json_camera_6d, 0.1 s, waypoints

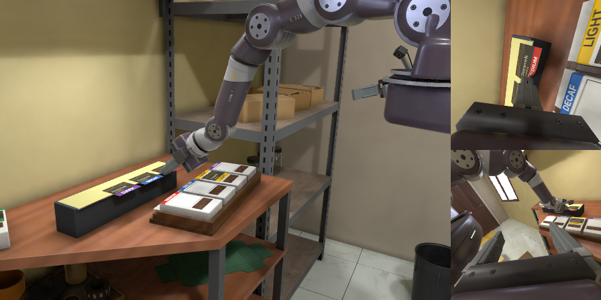R 365 -144 943, -90 23 -37, -39 -5 92, 94. L -163 54 1065, -68 49 54, 54 84 -8, 0. Camera 439, 3 -96 -28
{"right": {"position": [0.365, -0.144, 0.943], "rotation": [-0.191, -0.972, -0.139, -0.389, -0.055, 0.920], "gripper": 0.094}, "left": {"position": [-0.163, 0.054, 1.065], "rotation": [0.490, -0.238, 0.839, 0.543, 0.836, -0.079], "gripper": 0.000}}

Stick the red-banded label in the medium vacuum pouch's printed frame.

{"right": {"position": [0.367, -0.145, 0.943], "rotation": [-0.193, -0.971, -0.138, -0.383, -0.055, 0.922], "gripper": 0.094}, "left": {"position": [-0.162, 0.053, 1.066], "rotation": [0.486, -0.239, 0.840, 0.544, 0.836, -0.077], "gripper": 0.000}}
